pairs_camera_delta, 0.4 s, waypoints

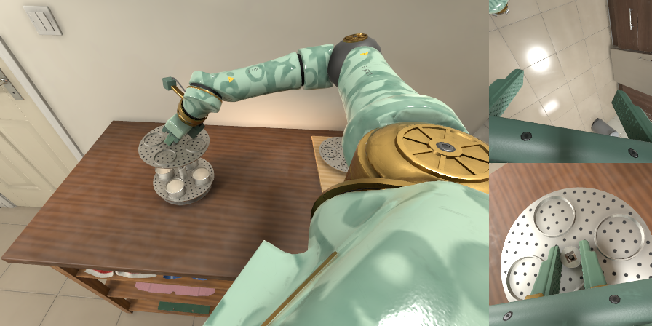R -198 -70 631, -56 37 74, 41 -65 64, 23. L -373 242 157, -13 95 27, -56 15 -82, 110. Base. Head -53 46. Camera 609, 0 -70 -72

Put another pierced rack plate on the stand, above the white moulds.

R: position x=+1 y=+25 z=+26 grip=-23 | L: position x=+0 y=+0 z=+0 | base forward=+0 left=+0 turn_left=+0.0
